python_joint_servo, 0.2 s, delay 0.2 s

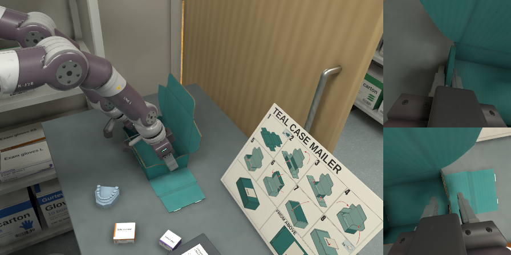R joints -10 44 40 62 -15 14 24, 583 -111 66, 35 0 -94, 0 -100 0, 46. L joints -14 46 56 55 35 -19 -24, 598 101 30, 65 4 -76, 2 -100 -3, 15. Torso joints 824. Base. Camera 266 -808 846, 38 67 -64, 89 -46 4
right.servo_j([-0.175, 0.776, 0.697, 1.080, -0.258, 0.248, 0.414])
right.gripper.move(0.046)
left.servo_j([-0.240, 0.798, 0.970, 0.961, 0.619, -0.336, -0.411])
left.gripper.move(0.015)
torso.move(0.824)
base.move(0.000, 0.000, 0.000)

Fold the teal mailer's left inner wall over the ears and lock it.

right.servo_j([-0.174, 0.899, 0.699, 0.992, -0.293, 0.214, 0.449])
right.gripper.move(0.028)
left.servo_j([-0.243, 0.804, 0.993, 0.943, 0.594, -0.361, -0.385])
left.gripper.move(0.014)
